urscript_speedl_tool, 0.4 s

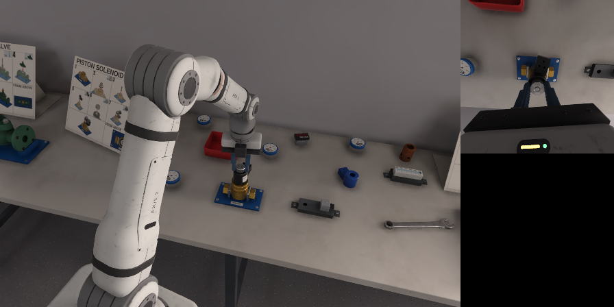R 35 707 730, -1 100 0, 100 1 -10, 28. Base. Camera 849, 0 67 75, 100 -1 0

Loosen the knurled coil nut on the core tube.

speedl(in_tool([0.000, 0.000, 0.000, 0.00, 0.01, -2.04]), a=5)
rq_move(255)
set_base([0.000, 0.000, 0.000])
